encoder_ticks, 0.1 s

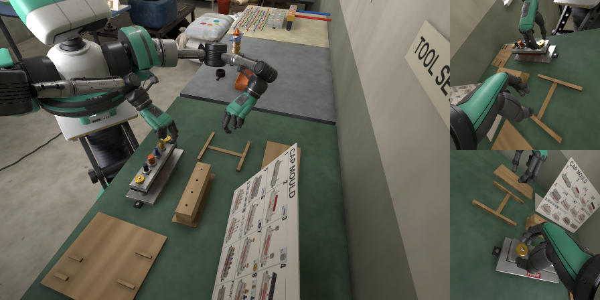R joints 120 0 -103 121 64 -72 103, 305 156 94, 1 1 -100, 90 44 1, 36, tips 16 22 124, 25 72 126, 6 73 125, -10 42 58, -22 41 53. L joints 59 77 -40 92 119 -94 -74, 435 367 134, -1 -1 -100, 0 100 0, 31, tips 15 -24 125, 24 -70 126, 7 -70 126, -10 -40 66, -21 -39 60. Torso joints 233. Base. Camera 968 -103 702, -56 46 -70, 60 80 4
3419,2051,872,3427,2774,1230,3225,36,16,22,124,25,72,126,6,73,125,-10,42,58,-22,41,53,2716,2923,1597,3092,3399,981,1205,31,15,-24,125,24,-70,126,7,-70,126,-10,-40,66,-21,-39,60,233,0,0,2048

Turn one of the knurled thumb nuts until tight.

3418,2054,871,3428,2772,1236,3217,36,16,20,124,24,73,126,6,74,125,-10,41,61,-21,40,58,2717,2923,1597,3092,3399,981,1205,31,15,-24,125,24,-70,126,7,-71,126,-10,-40,66,-21,-39,59,233,0,0,2048
